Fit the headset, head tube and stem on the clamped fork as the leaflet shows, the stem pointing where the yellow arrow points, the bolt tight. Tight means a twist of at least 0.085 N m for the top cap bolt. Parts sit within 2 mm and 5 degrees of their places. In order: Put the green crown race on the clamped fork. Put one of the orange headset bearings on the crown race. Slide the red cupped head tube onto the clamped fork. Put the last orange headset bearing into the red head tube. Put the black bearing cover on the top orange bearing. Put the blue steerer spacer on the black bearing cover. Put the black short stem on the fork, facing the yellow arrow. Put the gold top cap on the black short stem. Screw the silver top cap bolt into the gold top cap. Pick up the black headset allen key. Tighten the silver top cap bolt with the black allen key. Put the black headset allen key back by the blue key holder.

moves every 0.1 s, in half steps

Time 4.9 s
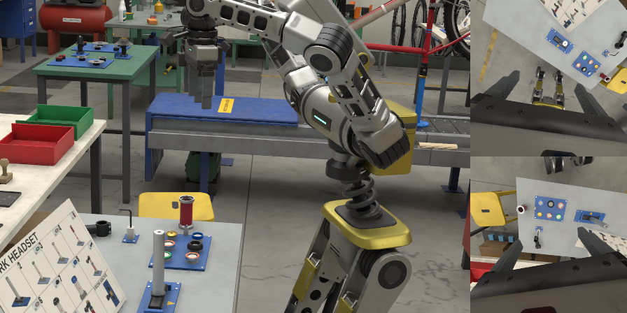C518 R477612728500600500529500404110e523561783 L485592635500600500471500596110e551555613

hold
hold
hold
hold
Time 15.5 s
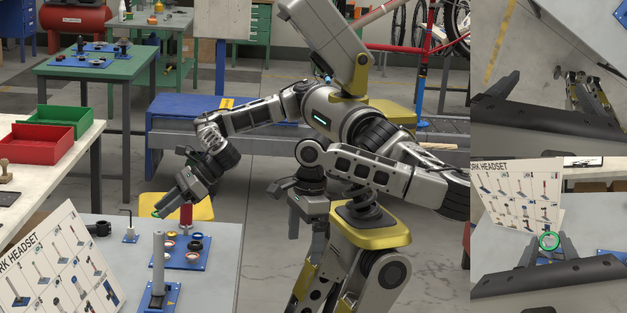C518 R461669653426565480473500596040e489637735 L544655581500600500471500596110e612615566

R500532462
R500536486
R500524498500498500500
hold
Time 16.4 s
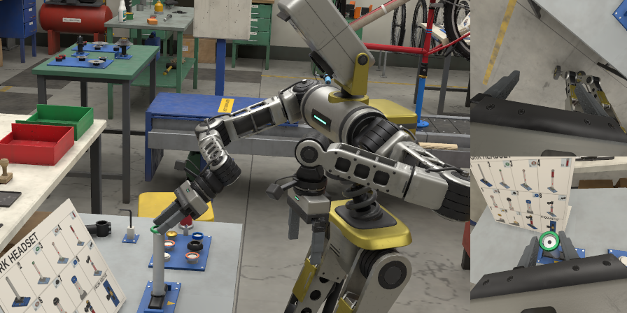C518 R461677648427564478472500596040e491641731 L544655581500600500471500596110e612615566

R502520500
R500532500
R500548500
R500564500
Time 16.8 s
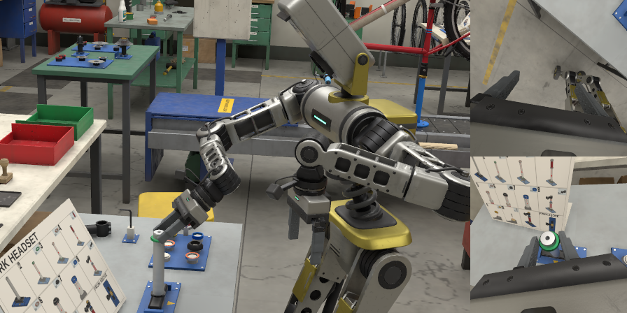C518 R461684648427564478472500596040e493644731 L544655581500600500471500596110e612615566

R500578500
R500586502
R500586500
R500586500
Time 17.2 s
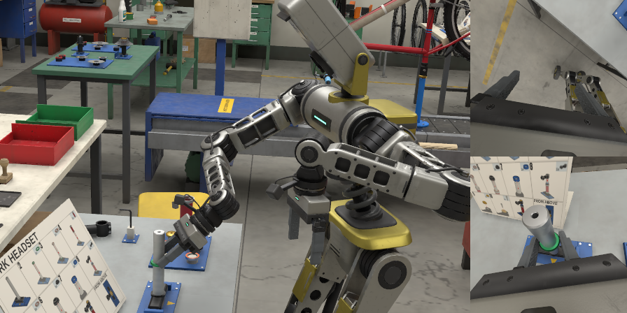C518 R461701648427564478472500596040e497651730 L544655581500600500471500596110e612615566

R500582502
R500570500
R500554500
R500536502
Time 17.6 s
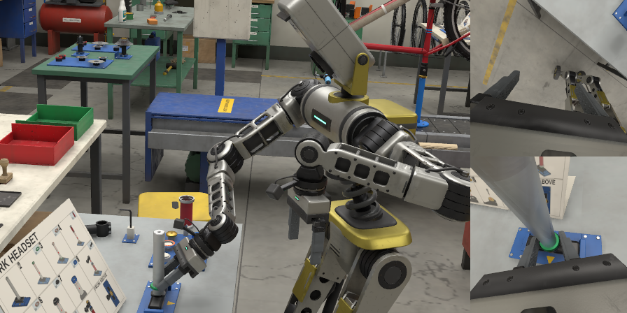C518 R461716648426564478472500596040e501657728 L544655581500600500471500596110e612615566

R500524502
R500512500
R500504500
hold
hold
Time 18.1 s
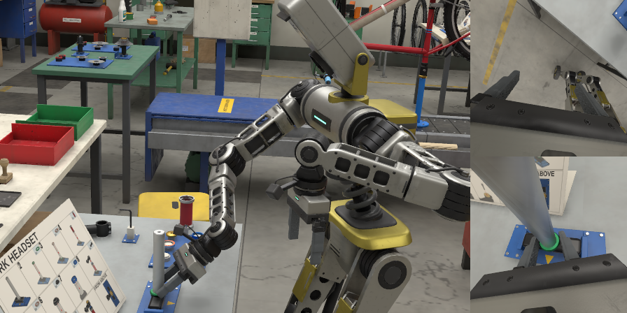C518 R461719648427564478472500596040e502658727 L544655581500600500471500596110e612615566

R500500500500500500517
hold
hold
hold
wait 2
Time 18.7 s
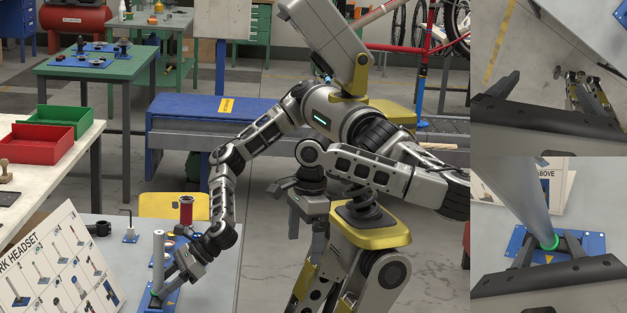C518 R461719648427564478472500596057e502658727 L544655581500600500471500596110e612615566

R523492508
R546484518
R556480541500504500500
R552480569500506500500e490500559
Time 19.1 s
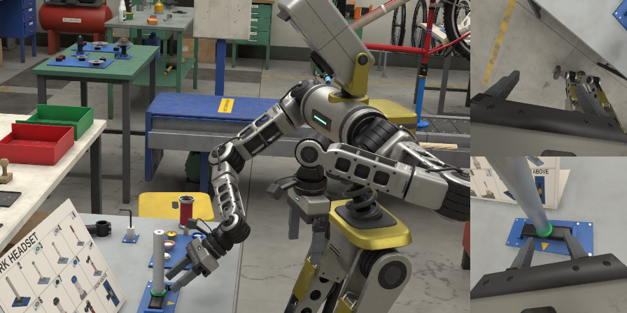C518 R471716654426564479473500596057e502659732 L544655581500600500471500596110e612615566

R538484593500508500500
R523488609500510500500
R516492616502510500500
R514490616502510500500
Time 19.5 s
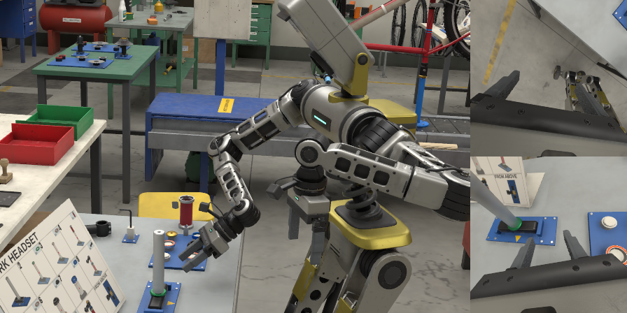C518 R476713677425564484479500598057e501658751 L544655581500600500471500596110e612615566

R514492616500510500500
R516492616500512500500
R513492607502510500500
R512494591500508500500
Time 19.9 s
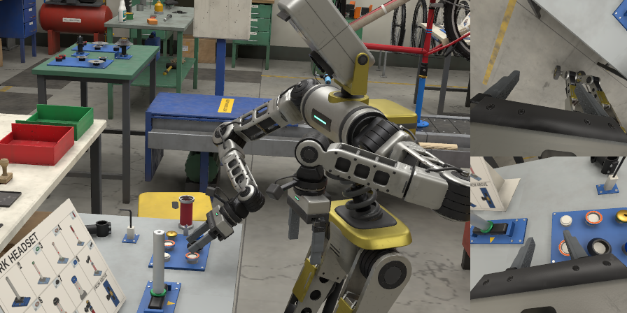C518 R479711701424564489486500599057e504654771 L544655581500600500471500596110e612615566

R508510562500506500500
R504524535
R502520512e502500500
R499508504
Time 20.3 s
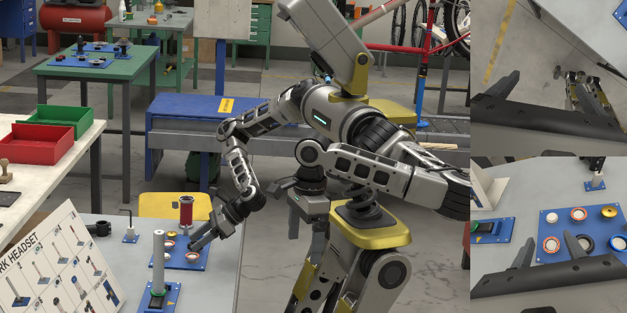C518 R480714707424564491488500599057e506652778 L544655581500600500471500596110e612615566

hold
R500500500
R500502500
R500518500
R500534500
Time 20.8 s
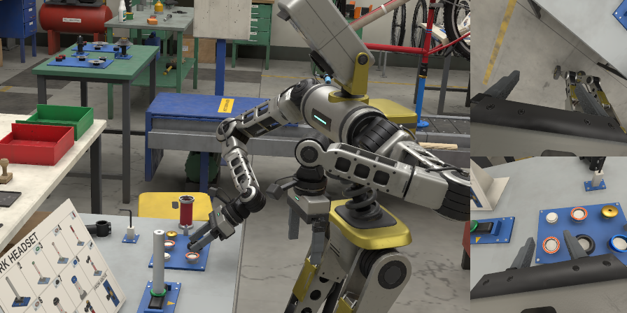C518 R480716707424564491488500599057e506652777 L544655581500600500471500596110e612615566

R500540500
R500534498
R500522500
hold
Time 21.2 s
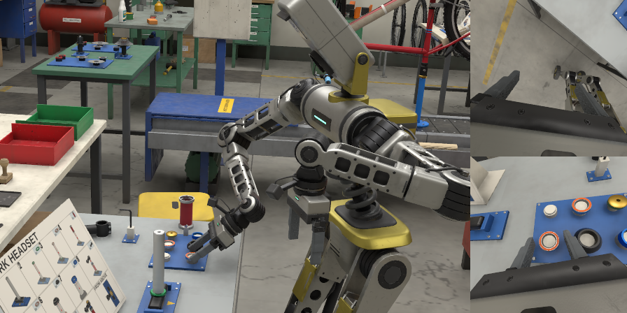C518 R480723707424564491488500599057e507655775 L544655581500600500471500596110e613615566

hold
R500498500500500500460
R500498500500500500460
R500500500500500500460
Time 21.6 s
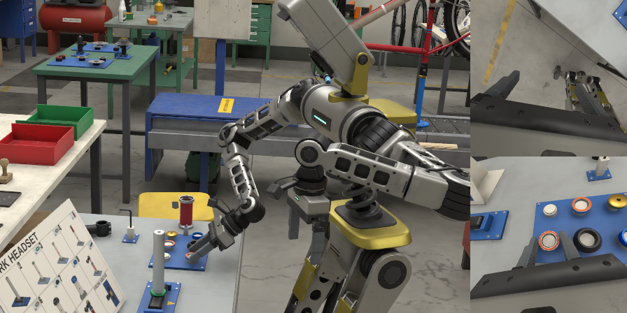C518 R480723707424564491488500599039e507655775 L544655581500600500471500596110e613615566

R500500500500500500490
R500500500500500500490
R500500500500500500490
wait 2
R500484500
R499468496
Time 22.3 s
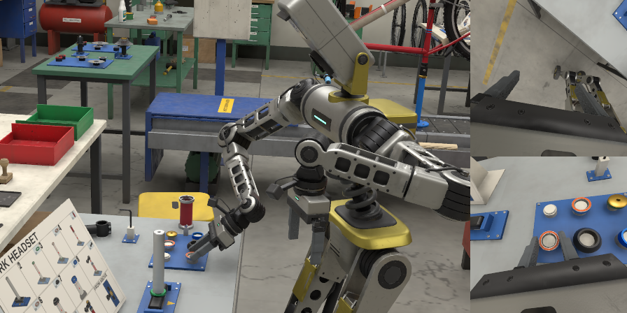C518 R480722707424564491488500599040e507655776 L544655581500600500471500596110e613615566

R493452483
R489444468500498500500
R484432449500496500500
R480426436500494500500
